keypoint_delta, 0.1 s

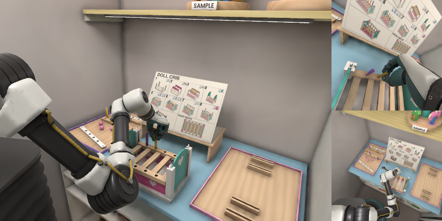R -28 454 757, -2 100 1, 75 0 66, 3, tips 14 38 125, 24 58 126, 6 56 125, -10 41 61, -22 40 56. Base. Camera 601, 1 40 92, 100 -3 0

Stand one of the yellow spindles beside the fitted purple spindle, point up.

R500500500503499503497499497r500500501l500500500 B500500500
